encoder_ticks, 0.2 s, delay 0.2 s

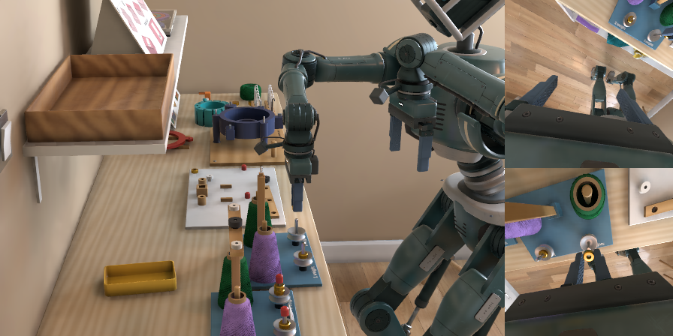R joints 94 3 -98 79 -85 84 -93, 457 55 114, 0 0 -100, -21 -98 0, 20. L joints 126 71 -92 125 -61 109 -122, 307 286 301, 0 0 -100, 0 -100 0, 110. Torso joints 338. Base. Camera 993 1568 830, -25 -90 -36, -96 27 0
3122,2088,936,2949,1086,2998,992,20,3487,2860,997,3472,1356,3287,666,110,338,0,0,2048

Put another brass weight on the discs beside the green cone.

3106,2086,925,2947,1074,2984,992,12,3487,2860,997,3472,1356,3287,666,110,338,0,0,2048
